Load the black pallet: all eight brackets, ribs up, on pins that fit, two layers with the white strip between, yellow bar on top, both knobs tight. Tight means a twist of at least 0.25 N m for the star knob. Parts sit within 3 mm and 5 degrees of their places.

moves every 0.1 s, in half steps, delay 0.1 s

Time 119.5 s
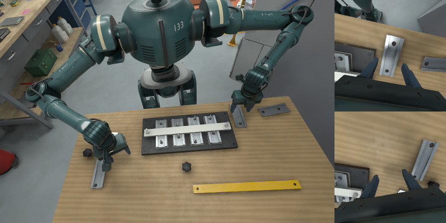C556 R435663305500600501408501461064e376606347 L575667359501600500600499501065e622593414

R408508459500544500500
R419510465500538502500
R437510473500528502500
R456512481498518500500
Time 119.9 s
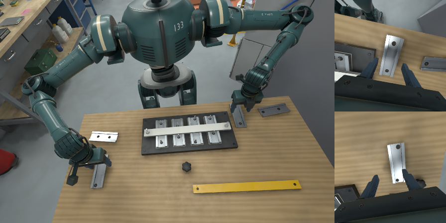C556 R417665297500600501400500491064e370604354 L575667359501600500600499501065e622593414

R473514489498508500500
R487516494
R496512498
hold
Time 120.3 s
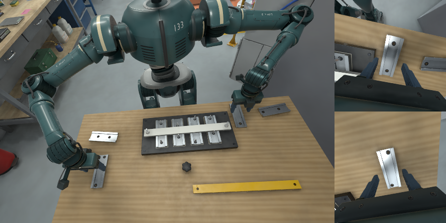C556 R412668294501600500400501497064e369605355 L575667359501600500600499501065e622593414

hold
hold
hold
L500514500
L500528500
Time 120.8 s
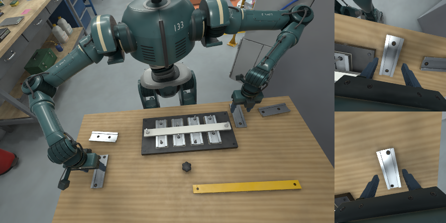C556 R412668294500600500400500496064e369605355 L575668359501600500600499501065e621593413

L500538500
L500540500
L500534500
L500522500
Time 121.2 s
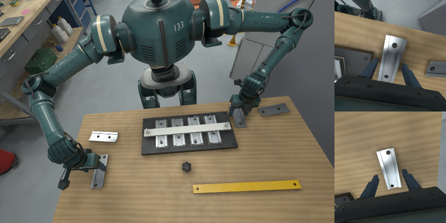C556 R412668294500600500400500496064e369605355 L575676359501600501600499501065e621596411

L500510500
hold
hold
L500500500500500502476
hold
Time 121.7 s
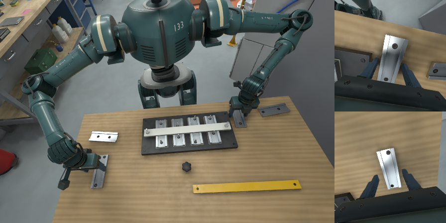C556 R412668294500600500400500496064e369605355 L575678359501600501600499501065e621596411

L500500500500500500500
hold
hold
hold
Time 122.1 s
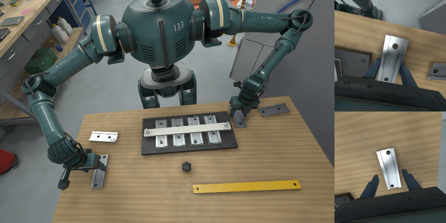C556 R412668294500600500400500496064e369605355 L575678359500600500600500501052e621596411

L500496500
L500480500
L498458500
L494428497
L485410494
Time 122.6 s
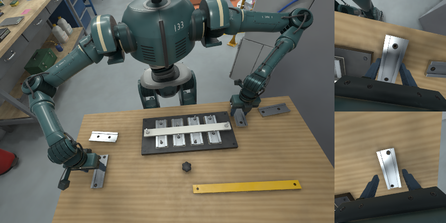C556 R412668294500600500400500496064e369605355 L575672359500600501600500501052e621594413

L458416481e498484462
L427440470500498500500e491492418
L406468459e477502383
L396490460e464506371
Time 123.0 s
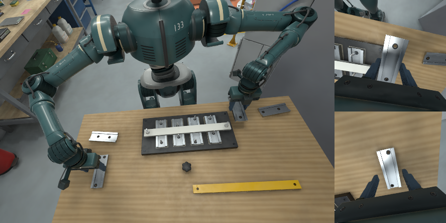C556 R412668294500600500400500496064e369605355 L566657355500600500600500502052e621592405

R500502500 L394498462
L393498466500498500500
L389500467
L389500469
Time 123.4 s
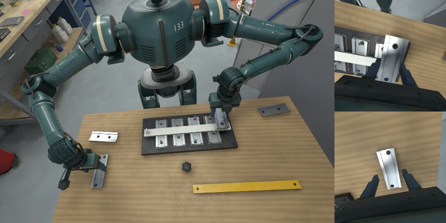C556 R412668294500600500400500496064e369605355 L544656347501600500600499503052e611594378

L390498473e414506406
L390498475e409502415
L390498477e402502424
L389498481500498502500
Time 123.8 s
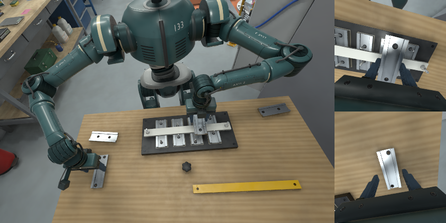C556 R412668294500600500400500496064e369605355 L518656340501600500600499503052e587596352

L389498485
L389500487
L396502490
L408506492
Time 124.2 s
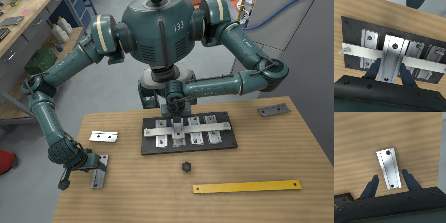C556 R412668294500600500400500496064e369605355 L497656337501600501600499504052e571597344

L432514494498498500500
L454520497
L476522497
L490520499500500502500
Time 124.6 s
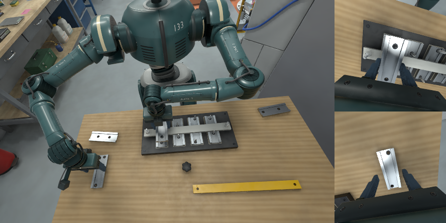C556 R412668294500600500400500496064e369605355 L481659335502600500600498505052e554601340

L498512500
L500506500
hold
hold
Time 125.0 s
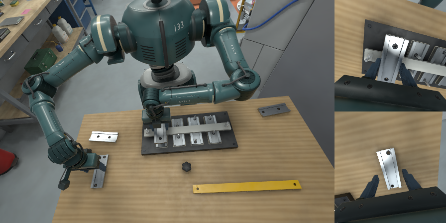C556 R412668294500600500400500496064e369605355 L480662335501600500600499505052e554602341

hold
R500514500502502500500 L502500498
R500528500 L502504498
R500538500 L500510500
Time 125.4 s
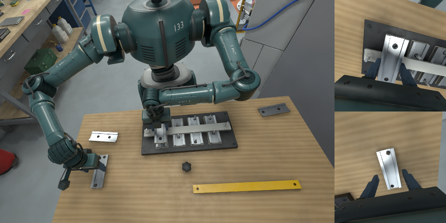C556 R412669294500600501400500497064e369605355 L480662335501600500600499505052e554602341

R500538500 L500514500e500500500
R500532500 L500516500
R500522500 L500516500
L500514500
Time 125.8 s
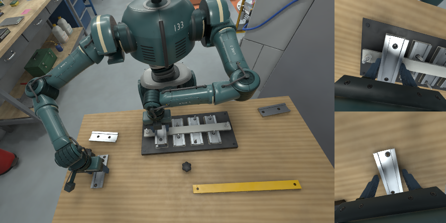C556 R412677294500600501400500497064e370608355 L480665335501600500600499505052e554603341

L500512500
R500500500
hold
hold
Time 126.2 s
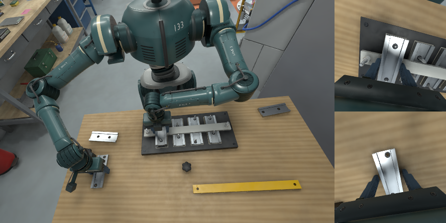C556 R412678294500600501400500497064e370608355 L480667335501600500600499505052e554604341

R500500500500502500476 L500502500502500500514
L500502500502500500513
hold
hold
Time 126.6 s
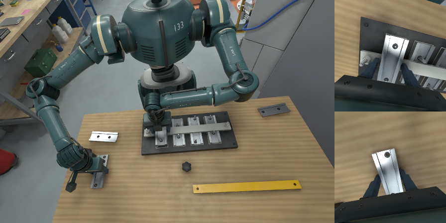C556 R412678294500600501400500498052e370608355 L480668335500600501600500505065e554604341

hold
hold
R500490500 L500490500
R500474500 L500476500
R506450501 L516460504
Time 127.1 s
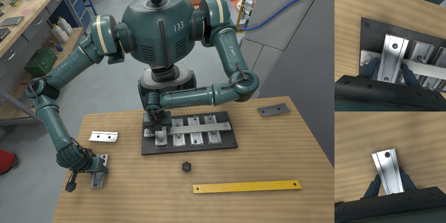C556 R412677294500600501400500498051e370608355 L480666335501600501600499505065e554604341

R515424506 L543452509
R535416514e499472492 L573462512
R560426525500498500500 L594482519
R581448531 L604496520
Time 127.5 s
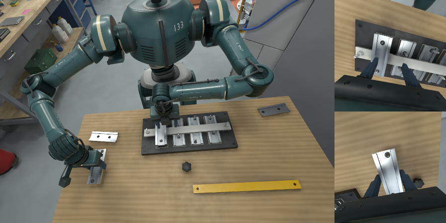C556 R417662296500600501400500498051e369604354 L491658337500600500600500505065e563599342

R595470535 L606500520e602488542
R598488537 L606502520
R600496540 L606502522
R600498540 L606500522500506498500
